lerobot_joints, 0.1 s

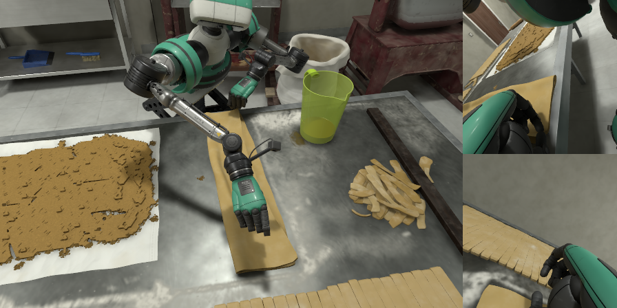R joints -16 125 16 78 58 -35 94, 717 -576 101, 45 -15 -88, 59 -69 42, 13, tips 17 27 107, 17 66 108, 7 43 74, -10 40 66, -22 39 59. L joints 82 22 -64 127 82 -73 -8, 321 -114 15, -3 -13 -99, 23 96 -13, 0, tips 18 -36 108, 19 -49 108, 7 -45 63, -10 -43 56, -22 -42 51. Torso joints 86. Camera 901 -980 783, -41 59 -70, 82 57 -1
{"right_j1.pos": -15.6, "right_j2.pos": 125.5, "right_j3.pos": 16.1, "right_j4.pos": 77.7, "right_j5.pos": 57.8, "right_j6.pos": -35.0, "right_j7.pos": 94.4, "right_grip.pos": 13, "right_thumb_x.pos": 17.3, "right_thumb_y.pos": 27.0, "right_thumb_z.pos": 106.7, "right_index_x.pos": 17.2, "right_index_y.pos": 66.4, "right_index_z.pos": 108.3, "right_middle_x.pos": 6.5, "right_middle_y.pos": 43.4, "right_middle_z.pos": 74.0, "right_ring_x.pos": -10.3, "right_ring_y.pos": 40.0, "right_ring_z.pos": 65.8, "right_little_x.pos": -21.8, "right_little_y.pos": 39.0, "right_little_z.pos": 59.3, "left_j1.pos": 82.4, "left_j2.pos": 22.1, "left_j3.pos": -63.7, "left_j4.pos": 126.8, "left_j5.pos": 82.0, "left_j6.pos": -72.5, "left_j7.pos": -7.8, "left_grip.pos": 0, "left_thumb_x.pos": 17.5, "left_thumb_y.pos": -35.5, "left_thumb_z.pos": 107.9, "left_index_x.pos": 19.4, "left_index_y.pos": -49.2, "left_index_z.pos": 108.2, "left_middle_x.pos": 6.7, "left_middle_y.pos": -44.7, "left_middle_z.pos": 63.0, "left_ring_x.pos": -10.1, "left_ring_y.pos": -43.3, "left_ring_z.pos": 55.7, "left_little_x.pos": -21.8, "left_little_y.pos": -41.8, "left_little_z.pos": 50.7, "t1.pos": 86.3}

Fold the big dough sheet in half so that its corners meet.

{"right_j1.pos": -15.5, "right_j2.pos": 125.5, "right_j3.pos": 16.1, "right_j4.pos": 77.7, "right_j5.pos": 57.8, "right_j6.pos": -35.0, "right_j7.pos": 94.3, "right_grip.pos": 14, "right_thumb_x.pos": 17.2, "right_thumb_y.pos": 26.8, "right_thumb_z.pos": 106.7, "right_index_x.pos": 17.5, "right_index_y.pos": 66.7, "right_index_z.pos": 107.9, "right_middle_x.pos": 5.7, "right_middle_y.pos": 44.1, "right_middle_z.pos": 74.2, "right_ring_x.pos": -10.3, "right_ring_y.pos": 39.9, "right_ring_z.pos": 65.8, "right_little_x.pos": -21.6, "right_little_y.pos": 38.9, "right_little_z.pos": 59.3, "left_j1.pos": 82.4, "left_j2.pos": 22.0, "left_j3.pos": -63.8, "left_j4.pos": 126.7, "left_j5.pos": 81.9, "left_j6.pos": -72.6, "left_j7.pos": -7.9, "left_grip.pos": 0, "left_thumb_x.pos": 19.0, "left_thumb_y.pos": -50.0, "left_thumb_z.pos": 98.8, "left_index_x.pos": 22.4, "left_index_y.pos": -38.2, "left_index_z.pos": 98.7, "left_middle_x.pos": 6.7, "left_middle_y.pos": -44.7, "left_middle_z.pos": 63.9, "left_ring_x.pos": -10.2, "left_ring_y.pos": -43.0, "left_ring_z.pos": 56.6, "left_little_x.pos": -21.4, "left_little_y.pos": -41.8, "left_little_z.pos": 50.7, "t1.pos": 86.3}
